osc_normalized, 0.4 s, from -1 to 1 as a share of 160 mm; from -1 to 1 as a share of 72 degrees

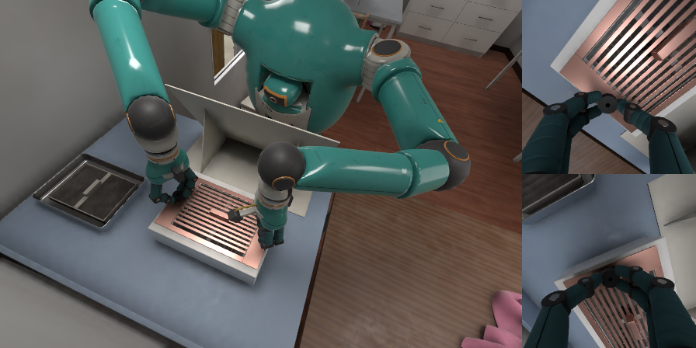R 563 -89 96, 0 -1 -100, -96 28 0, 17, tips 0 -18 145, 12 16 146, -12 17 147. L 545 137 94, 0 -1 -100, -70 -71 1, 18, tips 0 18 145, 12 -18 146, -12 -16 146. Base. Camera 779 188 606, -58 -20 -79, -44 89 10

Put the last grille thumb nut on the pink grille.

[-0.009, -0.008, -0.001, -0.004, -0.004, -0.674, 0.97, 0.000, 0.000, 0.000, 0.000, 0.000, 0.000, 0.000, 0.000, 0.000, -0.003, 0.008, -0.001, -0.002, -0.004, -0.677, 0.95, 0.000, 0.000, 0.000, 0.000, 0.000, 0.000, 0.000, 0.000, 0.000, 0.000, 0.000, 0.000]
